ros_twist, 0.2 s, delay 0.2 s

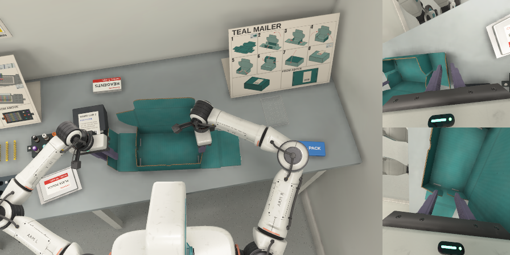R 484 -105 84, -1 0 -100, 99 13 -1, 55. L 452 227 69, -1 -31 -95, 1 95 -31, 27. Base. Camera -2 -46 1427, 38 -2 -93, -6 -100 0

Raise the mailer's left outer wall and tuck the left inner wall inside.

right_twist: {linear: {x: 0.000, y: 0.000, z: 0.000}, angular: {x: 0.00, y: 0.00, z: 0.00}}
right_gripper: {position: 0.055}
left_twist: {linear: {x: -0.002, y: -0.001, z: 0.002}, angular: {x: 0.02, y: 0.01, z: -0.01}}
left_gripper: {position: 0.001}
cmd_vel: {linear: {x: 0.000, y: 0.000}, angular: {z: 0.00}}
